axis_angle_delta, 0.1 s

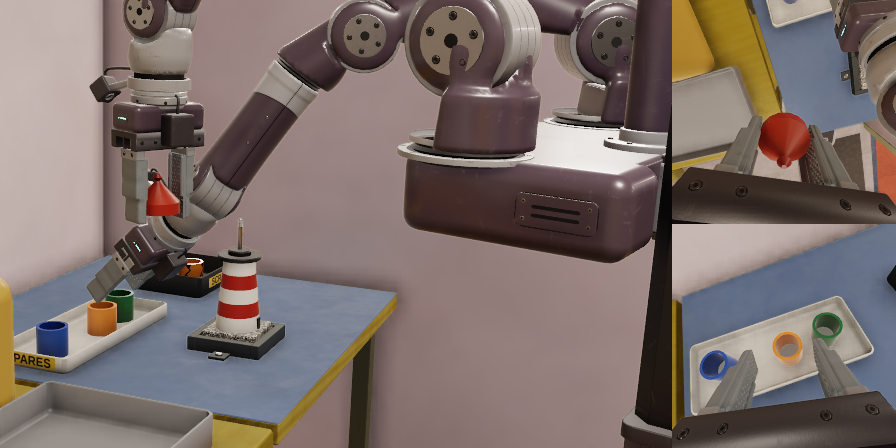R 622 98 82, 72 5 -70, 7 -100 0, 65. L 434 216 234, 0 0 -100, -19 -98 0, 50. Base. Camera -335 1033 467, 53 -82 -21, -84 -55 5

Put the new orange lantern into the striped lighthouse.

right position: 0.5 -0.1 -0.4; rotation: 0.31 -0.95 0.00 0.4; gripper: 6.1
left position: 0.0 0.0 0.0; gripper: 4.0
